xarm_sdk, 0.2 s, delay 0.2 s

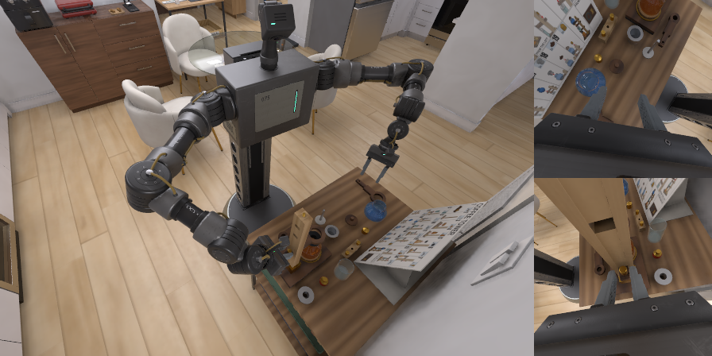R 564 -237 202, -5 70 -71, 100 8 0, 24. L 472 250 200, 16 -44 -88, -93 -36 1, 56. Base. Camera 795 -466 953, -54 34 -77, 52 86 2
right.set_servo_cartesian([564.2, -236.7, 201.6, 179.7, -44.5, 94.7])
right.set_gripper_position(184)
left.set_servo_cartesian([471.6, 249.8, 199.6, 179.4, -28.2, -68.5])
left.set_gripper_position(430)
base.move(0.0, 0.0, 0.0)

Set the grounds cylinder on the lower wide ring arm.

right.set_servo_cartesian([522.4, -253.2, 221.5, 179.9, -43.1, 92.2])
left.set_servo_cartesian([522.8, 178.2, 179.3, 179.6, -26.9, -67.0])
left.set_gripper_position(602)
